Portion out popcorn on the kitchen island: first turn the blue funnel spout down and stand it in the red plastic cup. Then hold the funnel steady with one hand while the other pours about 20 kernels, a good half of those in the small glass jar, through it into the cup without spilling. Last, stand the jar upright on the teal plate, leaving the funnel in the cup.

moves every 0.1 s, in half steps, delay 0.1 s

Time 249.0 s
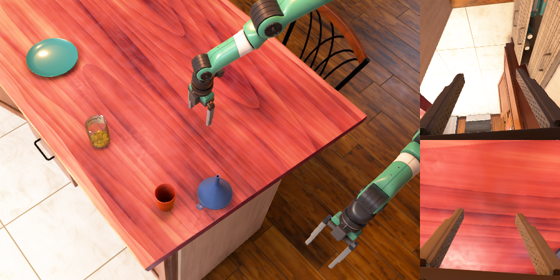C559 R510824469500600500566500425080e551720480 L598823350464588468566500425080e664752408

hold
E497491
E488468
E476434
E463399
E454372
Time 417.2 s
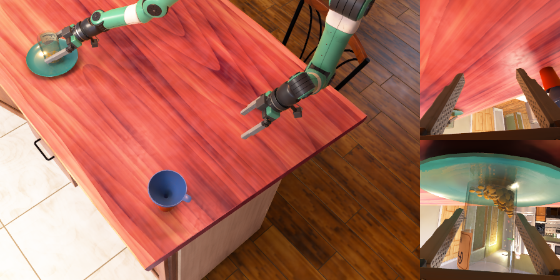C559 R366828536414548480523500403080e470766543 L543803447445584500498499400080e605784488

R536476508
R547468511
R555462514
R560456515
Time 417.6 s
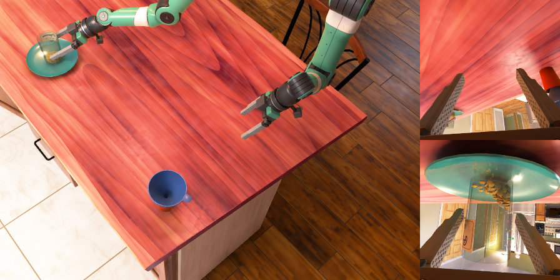C559 R373824538415548480523500403080e481773542 L543803447446584500498499400080e605784487

R560450515
R555448514
R549452510
R536462508
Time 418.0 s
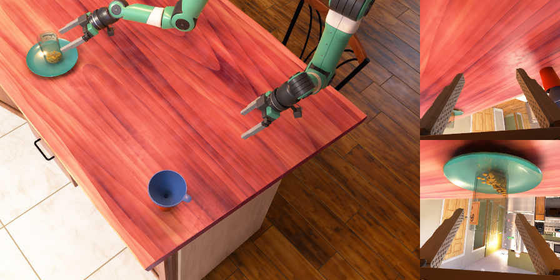C559 R383815540415548480523500403080e494779542 L543803447446584500498499400080e605784487

R525474505
hold
R504494500
hold
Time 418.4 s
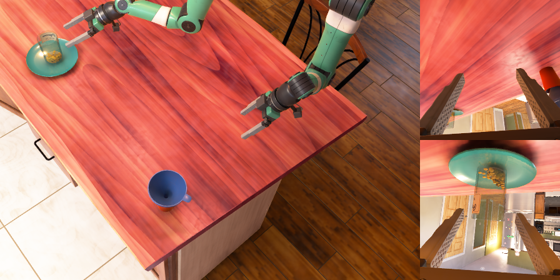C559 R387811541414548480523500403080e500781541 L543803447446584500498499400080e605784487

hold
hold
hold
hold
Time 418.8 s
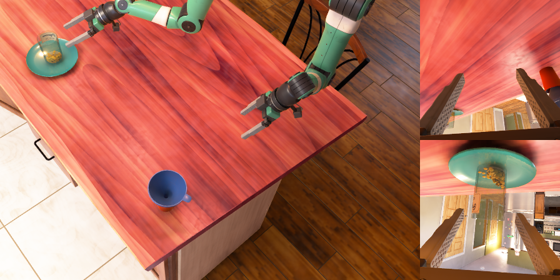C559 R387811541414548480523500403080e500781541 L543803447446584500498499400080e605784488

hold
hold
hold
hold
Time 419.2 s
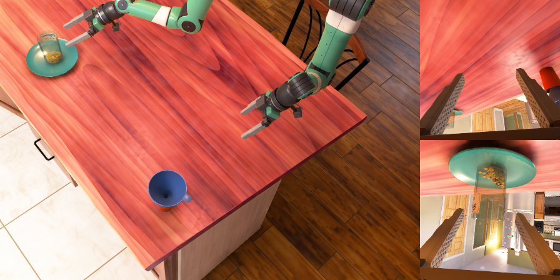C559 R387811541414548480523500403080e500781541 L543803447446584500498499400080e605784488

done
